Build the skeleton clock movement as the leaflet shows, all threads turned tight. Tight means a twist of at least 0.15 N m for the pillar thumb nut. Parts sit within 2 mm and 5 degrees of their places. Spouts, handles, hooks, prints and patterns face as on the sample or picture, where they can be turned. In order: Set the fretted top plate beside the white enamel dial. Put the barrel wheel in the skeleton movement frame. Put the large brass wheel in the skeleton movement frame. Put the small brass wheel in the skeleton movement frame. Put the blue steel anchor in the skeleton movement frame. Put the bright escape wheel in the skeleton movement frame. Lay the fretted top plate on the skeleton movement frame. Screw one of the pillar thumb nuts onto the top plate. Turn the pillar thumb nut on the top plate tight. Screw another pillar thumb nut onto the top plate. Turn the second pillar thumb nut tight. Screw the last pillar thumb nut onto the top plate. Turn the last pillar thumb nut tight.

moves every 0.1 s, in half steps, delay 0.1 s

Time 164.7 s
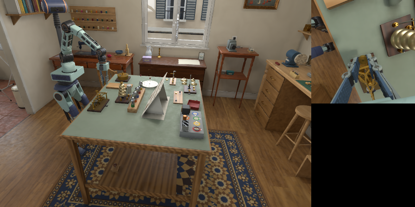C529 R383673657501600500600499490023e312558683

R482494422500460500500
R482496422500458500500
R484500421498458500500
R484504421498460500500
R484506421500458500500
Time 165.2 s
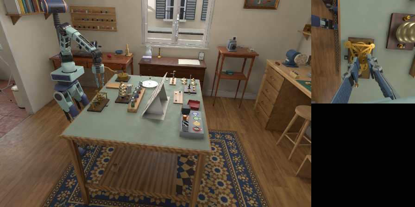C529 R379672638500600500597500525023e309562675

R483508419500458498500
R483512419498458498500
R482512422498458500500
R484512425500460500500
R484514427500460500500e483542450
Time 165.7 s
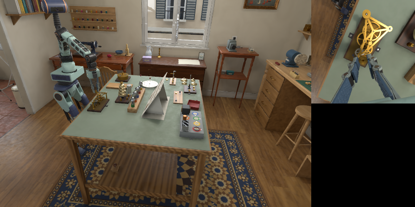C529 R374675616500600500579500561023e307570662

R485518435498462500500e479546446
R489526445500468500500e468556440
R493530461500480498500e464560440
R495532476e475544461
R499522492e492518485
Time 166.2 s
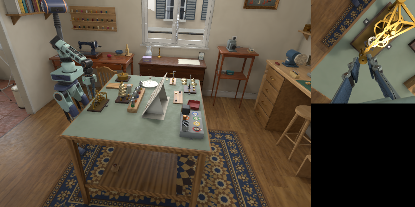C529 R371682601501600501560499580023e300584647

R500510500498500500500
hold
hold
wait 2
R496502503
R497504504
